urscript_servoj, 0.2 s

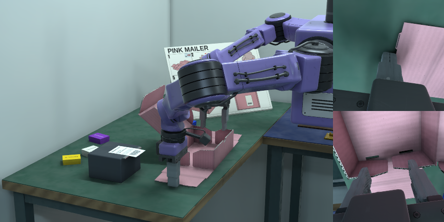R joints 92 45 74 115 -69 -90 5, 432 -139 74, 1 -1 -100, 100 3 1, 62. L joints 93 55 61 114 -78 -78 85, 429 218 14, 0 1 -100, 2 -100 -1, 0. Torso joints 803. Base. Camera -124 1537 632, 38 -88 -28, -92 -40 -1
servoj([1.5981, 0.7933, 1.2868, 2.0039, -1.2074, -1.5789, 0.0865]) # right
rq_move(86) # right
servoj([1.6266, 0.9514, 1.0704, 1.9945, -1.3584, -1.3575, 1.4748]) # left
rq_move(255) # left
set_torso([0.803])
set_base([0.000, 0.000, 0.0000])

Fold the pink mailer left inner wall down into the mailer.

servoj([1.5703, 0.7932, 1.2788, 1.9910, -1.2367, -1.5516, 0.0706]) # right
rq_move(82) # right
servoj([1.6509, 0.9478, 1.0766, 2.0014, -1.3224, -1.3759, 1.4795]) # left
rq_move(241) # left
set_torso([0.802])
set_base([0.000, 0.000, -0.0003])
